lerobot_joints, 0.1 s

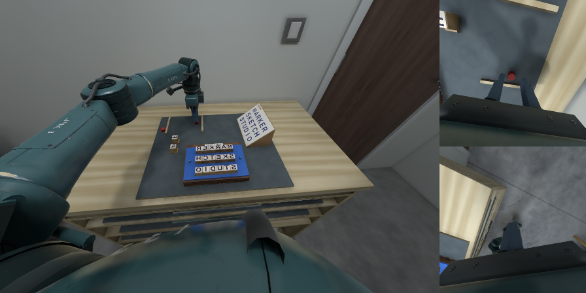R joints 109 88 -93 112 -83 104 60, 353 -431 159, 1 0 -100, -56 -83 -1, 0. L joints 87 20 -90 37 -91 87 121, 644 248 49, 2 0 -100, 97 25 2, 34. Torso joints 368. Base. Head 12 46. Camera 108 17 437, 68 15 -72, 21 -98 0
{"right_j1.pos": 108.5, "right_j2.pos": 87.8, "right_j3.pos": -93.0, "right_j4.pos": 112.4, "right_j5.pos": -83.5, "right_j6.pos": 103.6, "right_j7.pos": 59.6, "right_grip.pos": 0, "left_j1.pos": 87.4, "left_j2.pos": 19.8, "left_j3.pos": -89.8, "left_j4.pos": 36.5, "left_j5.pos": -91.3, "left_j6.pos": 86.8, "left_j7.pos": 121.4, "left_grip.pos": 31, "t1.pos": 367.9, "forward.pos": 0.0, "left.pos": 0.0, "turn_left.pos": 0.0, "pan.pos": 12.3, "tilt.pos": 45.7}

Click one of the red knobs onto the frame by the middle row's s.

{"right_j1.pos": 108.5, "right_j2.pos": 87.8, "right_j3.pos": -92.9, "right_j4.pos": 112.5, "right_j5.pos": -83.5, "right_j6.pos": 103.6, "right_j7.pos": 59.7, "right_grip.pos": 0, "left_j1.pos": 87.3, "left_j2.pos": 19.9, "left_j3.pos": -89.9, "left_j4.pos": 37.0, "left_j5.pos": -91.3, "left_j6.pos": 86.7, "left_j7.pos": 121.7, "left_grip.pos": 31, "t1.pos": 367.9, "forward.pos": 0.0, "left.pos": 0.0, "turn_left.pos": 0.0, "pan.pos": 12.3, "tilt.pos": 45.7}
